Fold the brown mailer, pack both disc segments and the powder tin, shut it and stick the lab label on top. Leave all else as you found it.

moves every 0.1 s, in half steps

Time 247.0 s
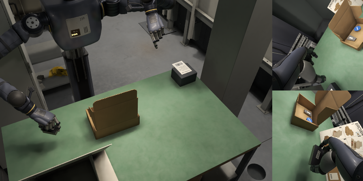C545 R394758440499599489600500492043t513508624i512587624m506545563r490543556l478542551e306701490 L521694525521598503487500599045t515495625i515412625m506457574r490460566l479461560e544683610

R555468576500486500500
R555470576500486500500
R555472576502486500500
R560476571502486500500
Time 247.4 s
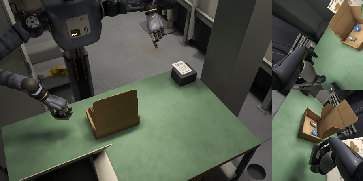C545 R406752457500599489600501503043t512508624i512587624m506545563r490543556l478542551e308701488 L521694525521598503487500599045t515495625i515412625m506457574r490460566l479461560e544683610

R568484563500486498500
R577496553500486498500
R584504542500486500500
R589512533500486500500
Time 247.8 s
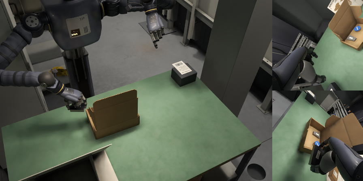C545 R422752466501599489599500512043t512508624i512587624m506545563r490543556l478542551e320709481 L521694526521598503487500599045t515495625i515412625m506457574r490460566l479461560e544683610

R590516527500486498500
R591518525500486498500
R591518525500486500500e591526476
R590518527500486500500e592520480
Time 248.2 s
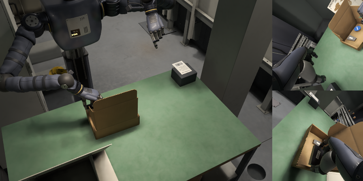C545 R444757473502600490597500524043t512508624i512587624m506545563r490543556l478542551e340717475 L521694525521598503487500599045t515495625i515412625m506457574r490460566l479461560e544683610

R588516527498488500500
R563510520499492498500
R525502508
hold
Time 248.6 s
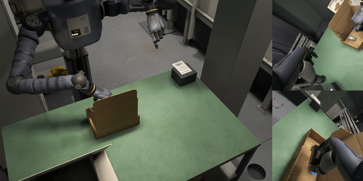C545 R456759476503599490596500529043t512508624i512587624m506545563r490543556l478542551e353720473 L521694525521598503487500599045t515495625i515412625m506457574r490460566l479461560e544683610

hold
hold
hold
hold
